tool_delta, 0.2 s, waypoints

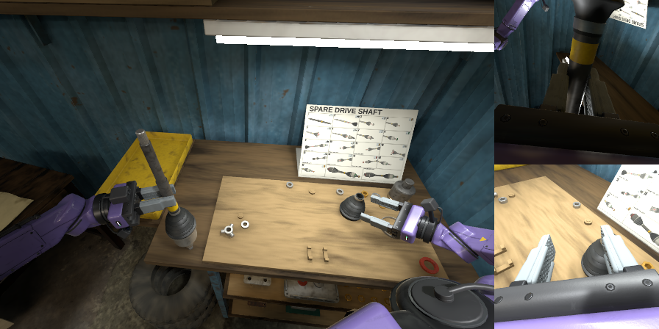R 374 568 379, -68 31 66, 62 -23 75, 62. L -184 423 319, 97 -1 25, -25 -1 97, 25. Base. Head -23 45. Camera 712, 0 71 71, 100 0 0

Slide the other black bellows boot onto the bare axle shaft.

R490534476481498529500 L501500499500500499490 B500500500 E500500
